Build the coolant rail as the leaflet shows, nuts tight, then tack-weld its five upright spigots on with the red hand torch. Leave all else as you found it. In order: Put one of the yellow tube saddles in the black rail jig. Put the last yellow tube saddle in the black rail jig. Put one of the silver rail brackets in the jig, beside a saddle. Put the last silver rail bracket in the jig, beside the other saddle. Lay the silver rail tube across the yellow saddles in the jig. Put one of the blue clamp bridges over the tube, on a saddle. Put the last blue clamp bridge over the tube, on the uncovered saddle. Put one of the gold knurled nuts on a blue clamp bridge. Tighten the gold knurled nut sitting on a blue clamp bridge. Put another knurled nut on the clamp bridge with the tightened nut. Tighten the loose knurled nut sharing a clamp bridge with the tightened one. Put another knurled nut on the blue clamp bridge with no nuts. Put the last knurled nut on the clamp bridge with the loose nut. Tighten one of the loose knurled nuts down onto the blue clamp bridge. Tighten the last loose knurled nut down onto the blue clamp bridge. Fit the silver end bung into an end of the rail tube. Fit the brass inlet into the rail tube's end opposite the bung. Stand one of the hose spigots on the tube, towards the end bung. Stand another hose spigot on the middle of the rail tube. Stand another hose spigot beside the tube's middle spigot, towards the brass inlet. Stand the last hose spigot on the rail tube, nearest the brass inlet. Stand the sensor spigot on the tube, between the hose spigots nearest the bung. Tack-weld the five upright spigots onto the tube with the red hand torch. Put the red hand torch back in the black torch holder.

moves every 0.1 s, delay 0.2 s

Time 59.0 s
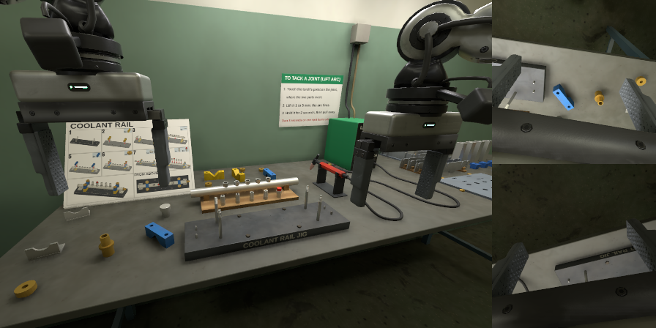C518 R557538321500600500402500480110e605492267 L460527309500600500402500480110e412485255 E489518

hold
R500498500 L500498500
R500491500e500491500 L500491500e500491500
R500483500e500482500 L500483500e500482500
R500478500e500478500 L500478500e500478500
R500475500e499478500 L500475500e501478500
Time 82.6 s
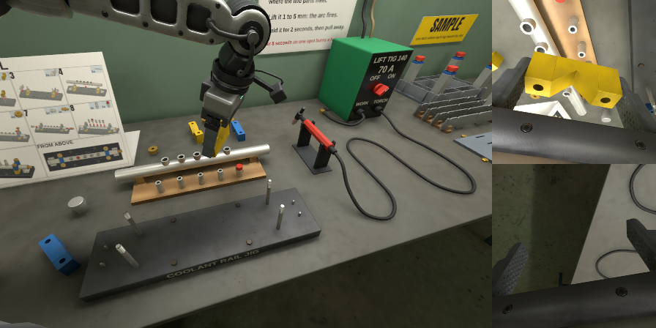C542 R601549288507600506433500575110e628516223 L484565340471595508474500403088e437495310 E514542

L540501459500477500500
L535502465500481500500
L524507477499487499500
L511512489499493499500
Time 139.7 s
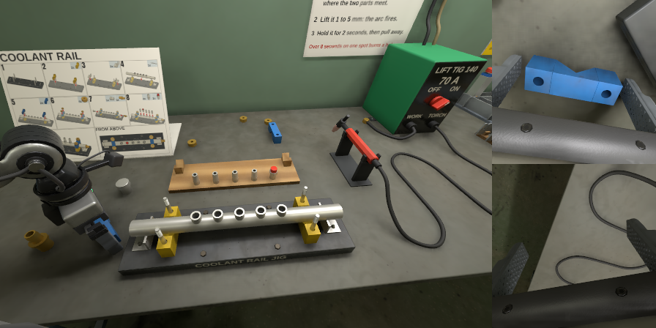C542 R601550288507600507433500575110e629516223 L426600306500600500571500430110e374539256 E514542

L500500500500500500490
L500500500500500500490
L500500500500500500490
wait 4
L500490500
L501479500
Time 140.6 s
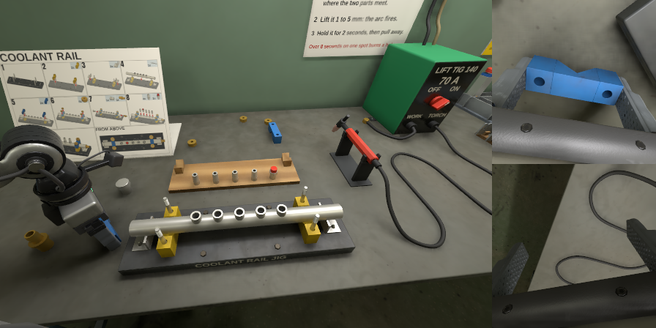C542 R601550288507600507433500575110e629516223 L426600306500600500571500430088e374539256 E514542

L504465500
L508454501500501500500
L518450501500504500500
L530452500499506500500
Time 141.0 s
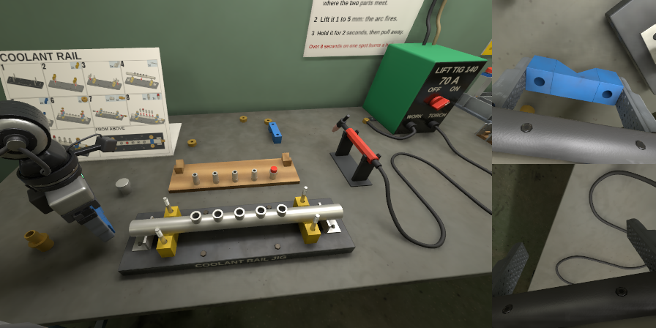C542 R601550288507600507433500575110e629516223 L427588306500600500571500430088e374539256 E514542

L542461500499508501500
L552473501500510500500
L559486501500511499500
L561494501499512499500e541463553
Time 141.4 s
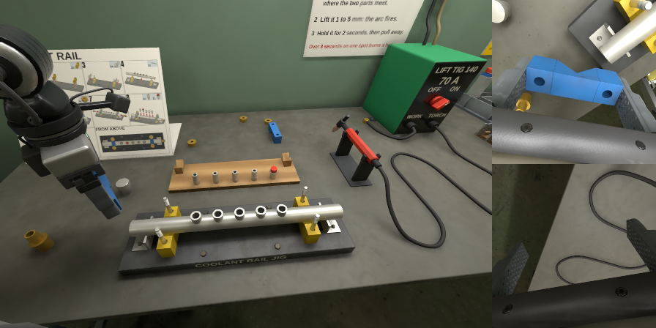C542 R601550288507600507433500575110e629516223 L439571306500600500565500424088e378529271 E514542

L562498501500512499500e548465549
L563500501500512499500e553470544
L563501501500512499500
L563500501500512499500
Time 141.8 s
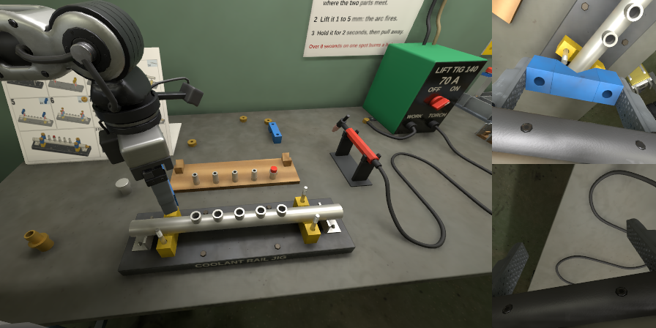C542 R601550288507600507433500575110e628516223 L469567307499600500548500412088e395512294 E514542

L563500501500512499500
L562501501500512499500
L562501501500512499500e562495515
L562500501501512499500e561497509
